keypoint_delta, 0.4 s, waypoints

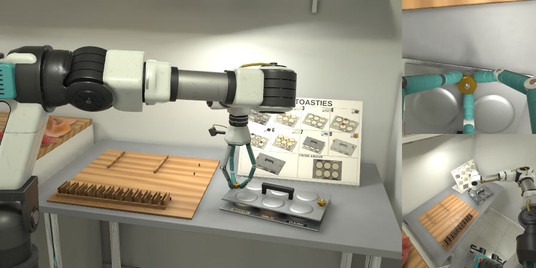R 119 616 1306, -1 100 -1, 73 1 68, 19, tips 0 -16 198, 12 6 198, -16 9 199. Base. Camera 1421, 0 32 95, 100 -1 0

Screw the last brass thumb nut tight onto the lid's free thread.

R500502500494499501507499500t500524491i470492487m529471482
